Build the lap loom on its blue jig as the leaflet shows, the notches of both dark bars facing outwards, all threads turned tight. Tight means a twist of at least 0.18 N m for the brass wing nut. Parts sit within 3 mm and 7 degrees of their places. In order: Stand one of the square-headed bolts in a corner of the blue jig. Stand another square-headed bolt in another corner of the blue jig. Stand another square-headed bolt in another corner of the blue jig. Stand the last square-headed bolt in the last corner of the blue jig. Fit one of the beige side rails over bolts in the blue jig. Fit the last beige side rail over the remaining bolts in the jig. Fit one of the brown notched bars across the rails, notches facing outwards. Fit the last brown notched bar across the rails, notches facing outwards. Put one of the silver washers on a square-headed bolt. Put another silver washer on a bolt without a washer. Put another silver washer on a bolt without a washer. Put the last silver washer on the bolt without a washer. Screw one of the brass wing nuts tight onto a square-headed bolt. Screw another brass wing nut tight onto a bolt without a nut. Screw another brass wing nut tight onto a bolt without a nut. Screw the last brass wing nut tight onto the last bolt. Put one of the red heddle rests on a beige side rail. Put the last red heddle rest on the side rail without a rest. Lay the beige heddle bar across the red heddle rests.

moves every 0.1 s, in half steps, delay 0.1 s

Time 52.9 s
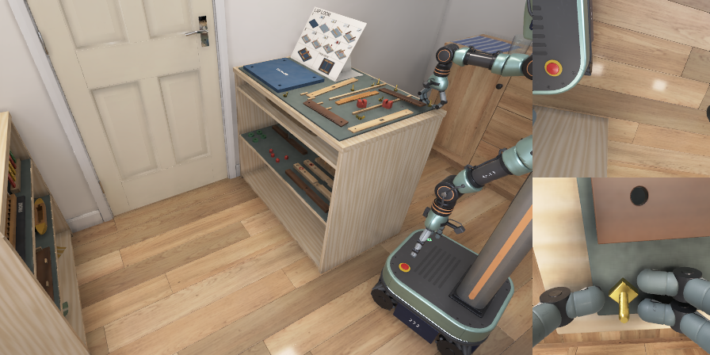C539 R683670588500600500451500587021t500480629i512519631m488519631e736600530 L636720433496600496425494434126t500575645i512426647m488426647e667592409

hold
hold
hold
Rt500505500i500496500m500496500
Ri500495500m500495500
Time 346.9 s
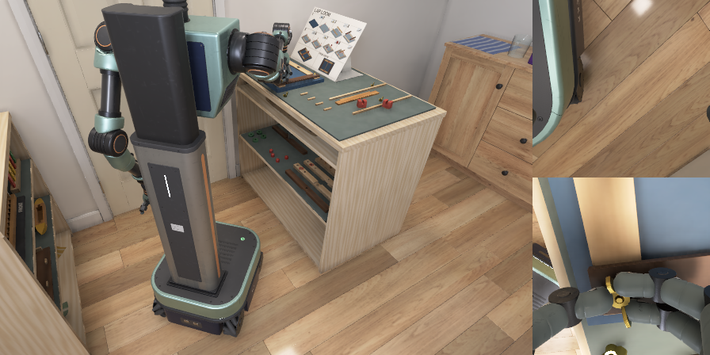C539 R515661634500600500594500534003t500486628i512503628m488509631e503618557 L370780522494600501404494528126t500575645i512426647m488426647e366652483

R500498496500582500500m500486492
R500498496500564498500t500514491i500491494m500484490
R498500496500554498500t500513492i500492495
R498500496500552500500t500514491i500491494
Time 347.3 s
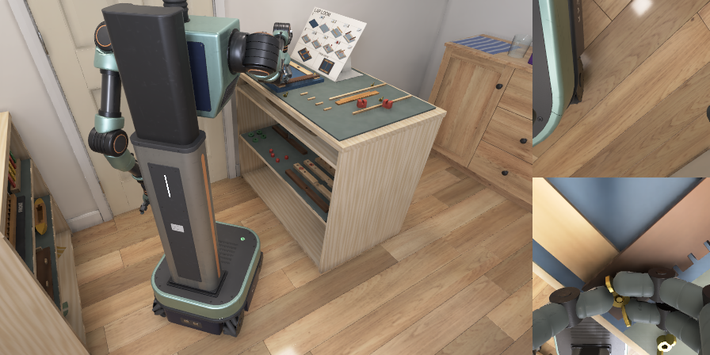C539 R515661634500600500597500477003t500486629i512503628m488509632e503618557 L370780522494600501404494528126t500575645i512426647m488426647e366652483

R498500496500550500500t500515490i500490493m500482489
R498500496500550500500t500517489i500488492m500481488
R498500496500538500500
R498500496500526500500
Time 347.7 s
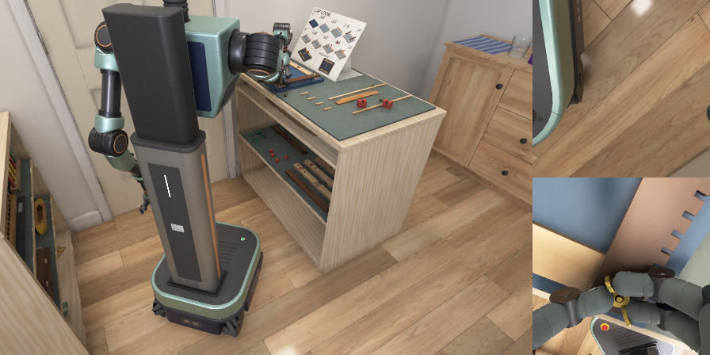C539 R515661634500600500583500444003t500486629i512503628m488509632e503618557 L370780522494600501404494528126t500575645i512426647m488426647e366652483

R498500498500520500500
R498500498500518500500
R498500498500516500500
R498500498500516498500
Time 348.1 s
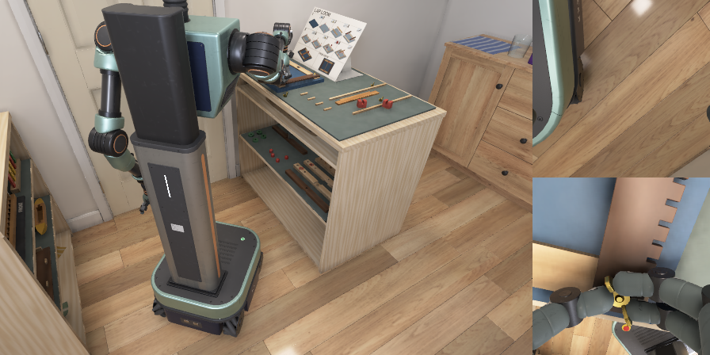C539 R515661634499600500572501431003t500486629i512503629m488509632e503619556 L370780522494600501404494528126t500575645i512426647m488426647e366652483

R498500498500518498500
R496500498500518500500
R500498498500500500500
hold
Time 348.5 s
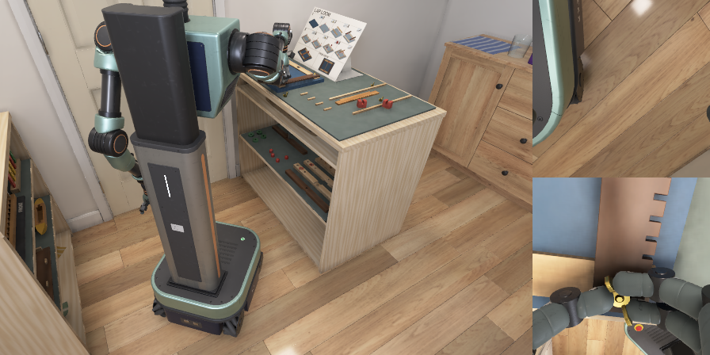C539 R515661634500600501564500423003t500486629i512503629m488509632e503619556 L370780522494600501404494528126t500575645i512426647m488426647e366652483

hold
hold
hold
R500498498500510500500t500516489i500488491m500482488
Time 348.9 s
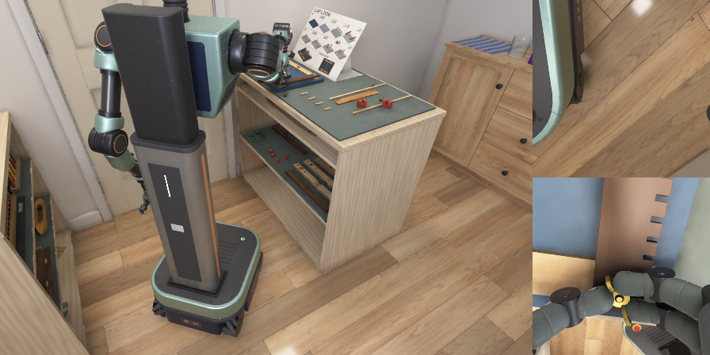C539 R515661634500600501566500425003t500486629i512503629m488509632e503619556 L370780522494600501404494528126t500575645i512426647m488426647e366652483

R500498498500522500500t500513492i500491493m500485490
R500498498500528500500m500484490
R500498498500530498500t500515490i500489491m500482488
R498498498500528498500t500517489i500488491m500481487
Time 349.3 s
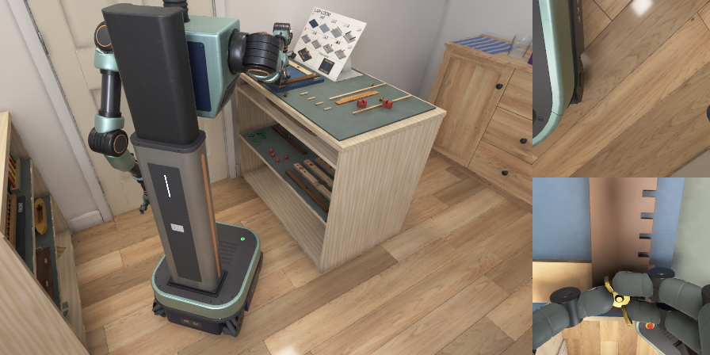C539 R515661633500600501555501416003t500486629i512503629m488509632e503619556 L370780522494600501404494528126t500575645i512426647m488426647e366652483

R498498498500524500500
R500498498500518500500i500488490
R500498498500514500500
R500498498500510500500
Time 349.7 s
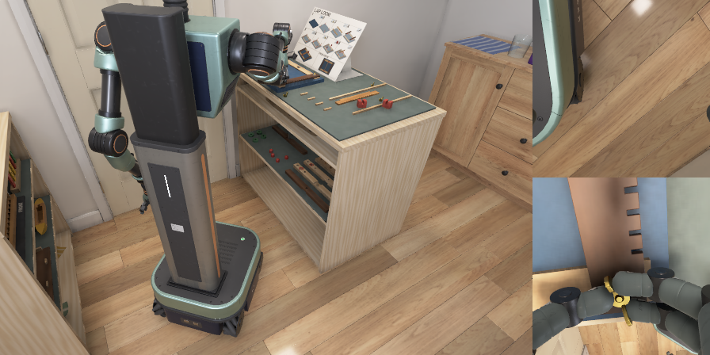C539 R515661633500600501542500409003t500486629i512503629m488509632e503619556 L370780522494600501404494528126t500575645i512426647m488426647e366652483

R500498498500510500500
R500498498500510500500
R498498498500510498500
R498498498500510500500
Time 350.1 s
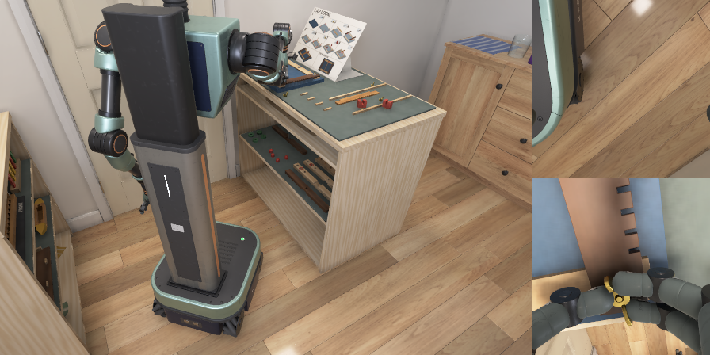C539 R515661633500600501536501407003t500486629i512503629m488509632e503619556 L370780522494600501404494528126t500575645i512426647m488426647e366652483

R498498498500508500500
R500498498500508500500
R500498498500510498500
R500498498500510500500
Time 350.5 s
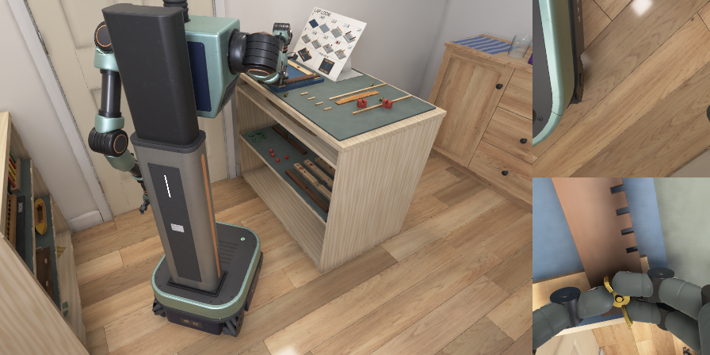C539 R515661633500600501531501405003t500486629i512503629m488509632e503619556 L370780522494600501404494528126t500575645i512426647m488426647e366652483

R498498498500510500500
R498498498498510500500
R498498498498510500500
R498498498500510500500
